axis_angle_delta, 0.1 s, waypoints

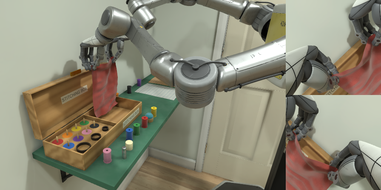R 777 -40 265, 17 -1 -99, 98 -6 17, 0, tips 18 48 132, 25 60 135, 6 59 134, -11 57 131. L 815 98 266, 15 -8 -99, -87 46 -17, 0, tips 18 -48 132, 24 -63 135, 6 -59 135, -11 -58 131. Base. Camera 490 875 498, 14 -91 -39, -99 -17 3

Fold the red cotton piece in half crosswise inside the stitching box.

right position: 0.0 0.0 0.0; thumb: 0.0 1.0 -0.4; index: -0.1 -0.8 -0.3; middle: 0.0 -0.2 -0.1; ring: 0.0 0.0 0.0
left position: 0.0 0.1 0.0; thumb: 0.0 -1.0 -0.4; index: -0.1 0.6 -0.3; middle: 0.0 0.4 -0.2; ring: 0.0 0.0 0.0
